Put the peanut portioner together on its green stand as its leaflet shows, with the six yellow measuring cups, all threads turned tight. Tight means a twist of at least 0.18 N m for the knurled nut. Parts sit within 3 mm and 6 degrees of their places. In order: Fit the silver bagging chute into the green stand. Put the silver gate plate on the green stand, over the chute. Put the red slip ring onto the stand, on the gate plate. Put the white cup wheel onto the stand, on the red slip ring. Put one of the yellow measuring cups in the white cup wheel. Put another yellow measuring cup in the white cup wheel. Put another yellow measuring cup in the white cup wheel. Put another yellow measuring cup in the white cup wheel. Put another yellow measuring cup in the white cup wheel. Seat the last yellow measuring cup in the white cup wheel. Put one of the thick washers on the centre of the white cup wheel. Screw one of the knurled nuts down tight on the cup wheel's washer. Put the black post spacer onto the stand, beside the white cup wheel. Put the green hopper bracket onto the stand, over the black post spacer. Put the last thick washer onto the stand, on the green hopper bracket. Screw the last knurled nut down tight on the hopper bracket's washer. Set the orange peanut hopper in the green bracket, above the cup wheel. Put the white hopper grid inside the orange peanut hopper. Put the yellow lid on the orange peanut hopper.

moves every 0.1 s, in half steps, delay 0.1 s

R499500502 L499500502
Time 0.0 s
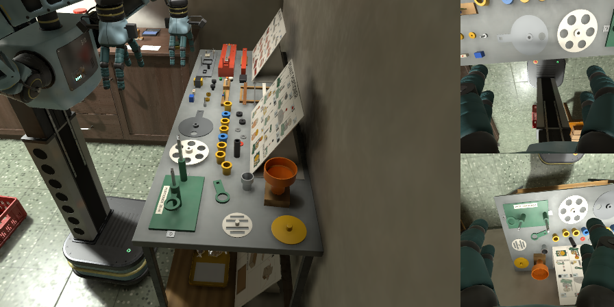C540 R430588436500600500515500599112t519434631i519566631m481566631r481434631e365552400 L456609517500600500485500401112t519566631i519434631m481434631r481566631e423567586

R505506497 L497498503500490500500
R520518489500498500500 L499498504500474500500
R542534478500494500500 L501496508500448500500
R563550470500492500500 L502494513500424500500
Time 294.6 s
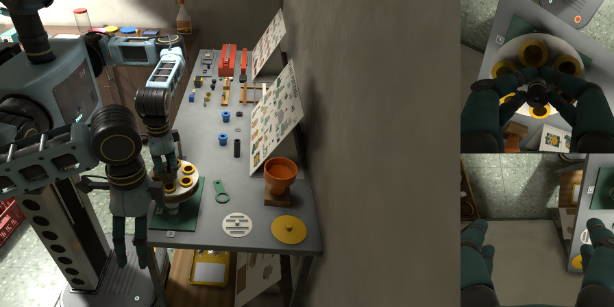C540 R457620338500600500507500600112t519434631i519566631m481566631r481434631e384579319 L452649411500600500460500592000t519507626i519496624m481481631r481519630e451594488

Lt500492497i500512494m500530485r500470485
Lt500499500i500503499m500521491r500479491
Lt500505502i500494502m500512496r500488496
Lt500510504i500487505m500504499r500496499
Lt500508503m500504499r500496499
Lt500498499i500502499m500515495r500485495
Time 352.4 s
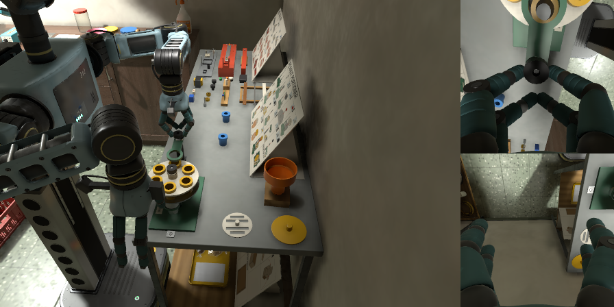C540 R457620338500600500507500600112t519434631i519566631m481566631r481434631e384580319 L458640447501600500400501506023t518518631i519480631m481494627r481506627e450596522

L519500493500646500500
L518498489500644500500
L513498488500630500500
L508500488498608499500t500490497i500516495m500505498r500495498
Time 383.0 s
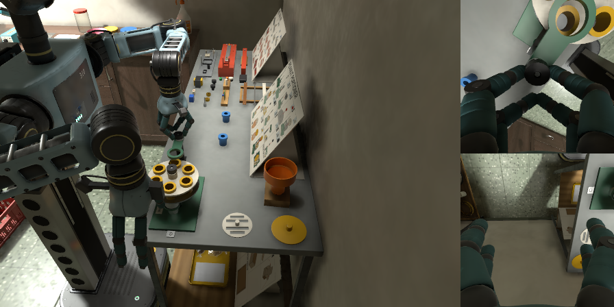C540 R457620338500600500507500600112t519434631i519566631m481566631r481434631e384580319 L456641446500600500411500454021t519519630i519481631m481495626r481505626e449593521

L509498505500570500500
L510498503500572500500
L509498502500572500500
L510498501500572500500e501498496
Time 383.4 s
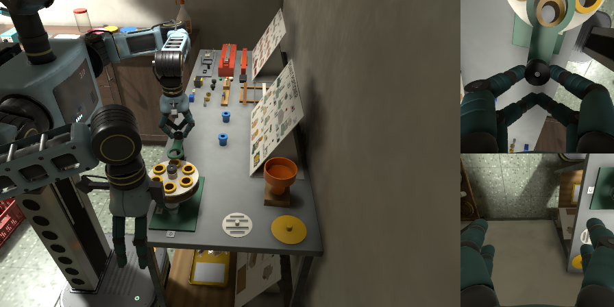C540 R457620338500600500507500600112t519434631i519566631m481566631r481434631e384580319 L458641446500600500400500490021t519519630i519481631m481495626r481505626e449594522

L510498501499572502500
L508498499499572502500
L510498498500572500500
L508498497500572500500
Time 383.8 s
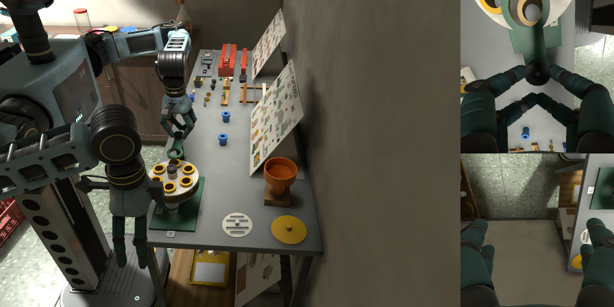C540 R457620338500600500507500600112t519434631i519566631m481566631r481434631e384580319 L459641446499600500404499528022t520519630i519481631m481495626r481505626e450594521

L507498498500560500500
hold
L505498507498520499500
hold
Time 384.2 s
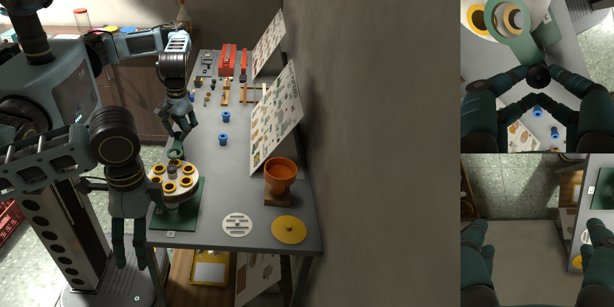C540 R457620338500600500507500600112t519434631i519566631m481566631r481434631e384579319 L460641444499600501416499554020t520519630i519483630m481495626r481505626e450595520

hold
Li501534480m500521487r500480487
Li501534480
L499500504i501534480
Li502534480
Li502534480
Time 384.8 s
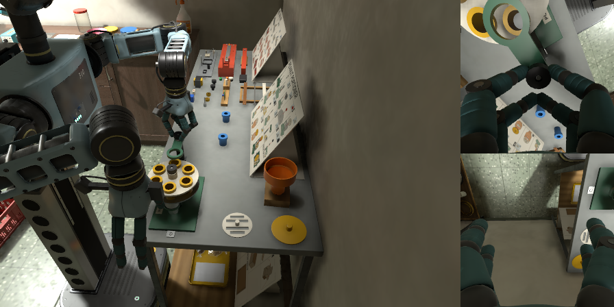C540 R457620338500600500507500600112t519434631i519566631m481566631r481434631e384579319 L460641444500600500418500557020t520518630i519483630m481495626r481505626e450595520

Li502534480
Lt499479491i502532482m500519488r500481488
Lt499490497i501515494m500509495r500491495
Lt500501500i500499500m500499500r500501500
Lt500503500i500497500m500496500r500504500
Lt500504500i500496500m500495500r500505500
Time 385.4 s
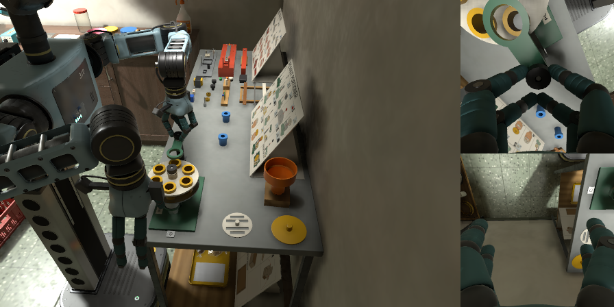C540 R457620338500600500507500600112t519434631i519566631m481566631r481434631e384579319 L460641444500600500418500557023t520520630i519481631m481493627r481507627e450595520

Lt499506500i500494500m500487502r500513502
Lt499507500m500486503r500514503
Lt499504501m500487504r500513504
L496498502500498500500t499499501
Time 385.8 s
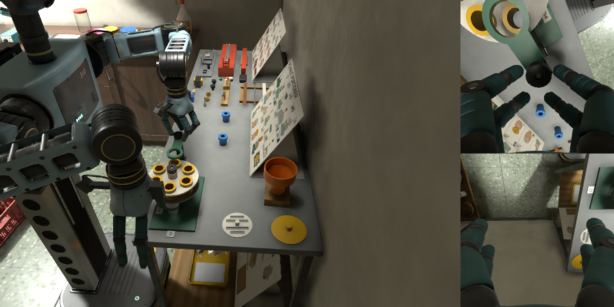C540 R457620338500600500506500600112t519434631i519566631m481566631r481434631e384580319 L461641445500600500418500557036t519527630i519476631m481481629r481519629e450595520

L498498506500486500500
L498498511500466500500m500498501r500502501
L495498515500450500500m500498500
L494498513500442500500r500501500
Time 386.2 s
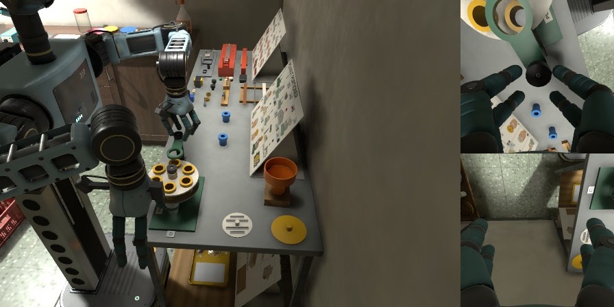C540 R457620338500600500507500600112t519434631i519566631m481566631r481434631e384580319 L460641445500600500413500549035t519525631i519475631m481476631r481524631e450595520

L494500510500452500500m500499500r500501500
L495500506
L496500505500486500500
hold
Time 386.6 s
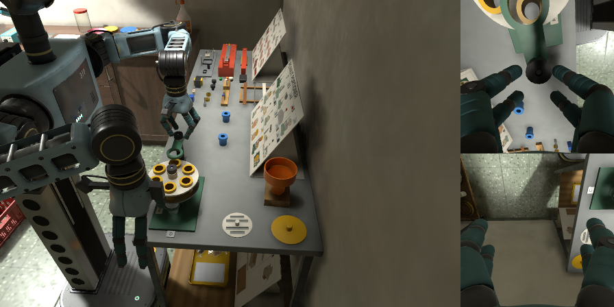C540 R457620338500600500507500600112t519434631i519566631m481566631r481434631e384580319 L460641446500600500404500527035t518525631i519475631m481474631r481525631e450595522

hold
hold
L496498502
L494498500t500494500i500505500m500506500r500494500
Lt500497499i500503499m500503499r500496499
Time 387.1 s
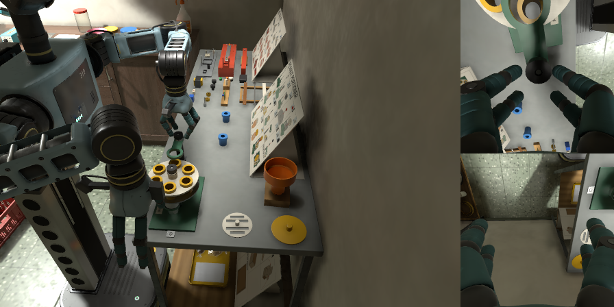C540 R457620338500600500507500600112t519434631i519566631m481566631r481434631e384580319 L460641447500600500403500525034t518525631i519475631m481475631r481525631e449595522

Lt500489497i500515496m500516496r500484496
Lt500495500i500504500m500504500r500495500
Lt500501501i500497501m500502501r500497501
Lm500501502r500499502
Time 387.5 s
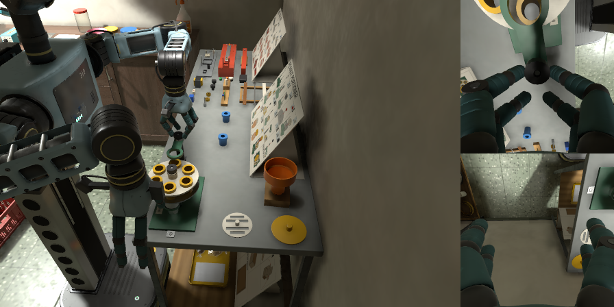C540 R457620338500600500507500600112t519434631i519566631m481566631r481434631e384580319 L459641446500600500403500525025t518520631i519479630m481484630r481515630e450595522

L499500502t500495498i500506499m500503499r500496499
Lt500485495i500521493m500518493r500482492
Lt500477490i500533484m500529484r500471483
Lt500475488i500535481m500529482r500472482
L499500502500502500500t500474488i500536480m500523485r500477485
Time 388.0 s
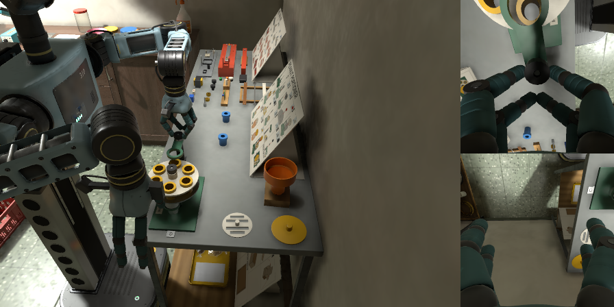C540 R457620338500600500507500600112t519434631i519566631m481566631r481434631e384580319 L459641446500600500403500525023t519519631i519480631m481493627r481506627e450595522

L502498501500518500500
L506498500500538500500
L507498498500554500500
L508500497500562500500
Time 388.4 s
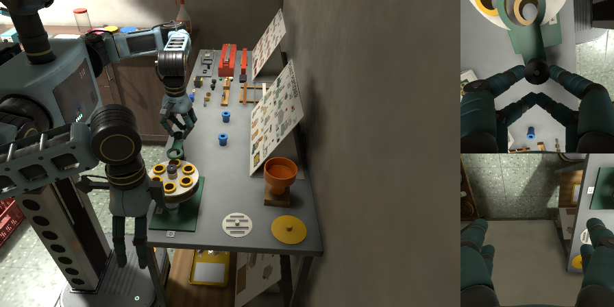C540 R457620338500600500507500600112t519434631i519566631m481566631r481434631e384580319 L460641446500600501405500532022t519518630i519481630m481494627r481504626e450595521

L507500495499564502500
L505500494499562502500
L502498494500546500500
hold
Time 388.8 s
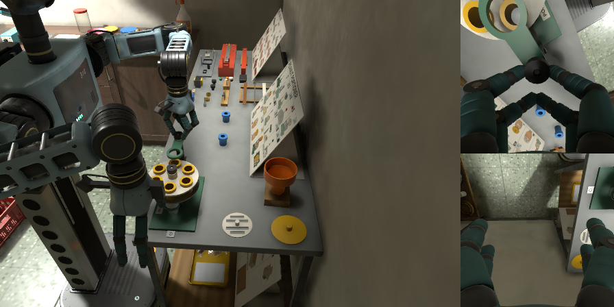C540 R457620339500600500507500600112t519434631i519566631m481566631r481434631e384580319 L461641446499600500421499561021t519518630i519481630m481494627r481504626e450596520

hold
hold
hold
hold
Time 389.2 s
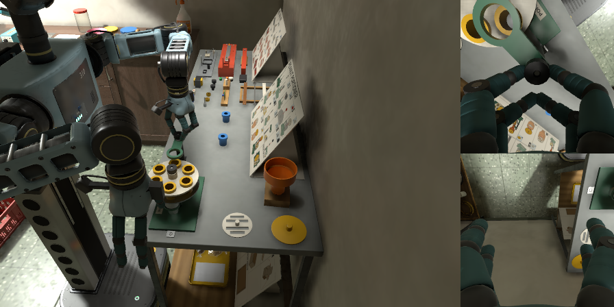C540 R457620338500600500507500600112t519434631i519566631m481566631r481434631e384580319 L461641445500600501428499570022t520518630i519481630m481494627r481504626e450596520

Lt499487495i500520492m500512493r500488493
Lt500499500i500499500m500501500r500501500
Lt500502500i500498500m500498500r500502500
L499500502t500504500i500496500m500496500r500504500
Lt500506500i500494500m500488502r500512502
Lt499507500m500486503r500514503
Lt499503500i500498500m500487503r500513503
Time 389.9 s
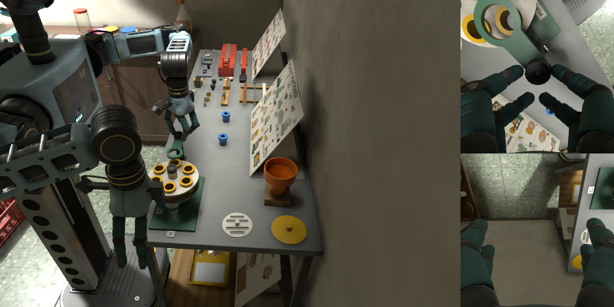C540 R457620338500600500507500600112t519434631i519566631m481566631r481434631e384580319 L462641445500600501429499570033t520524631i519475631m481486628r481513628e450596520

Lt499500500r500509502
L497488503m500495501r500506501
L499468502r500504501
L502454486501498498500t500489501i500511501m500504501r500497501
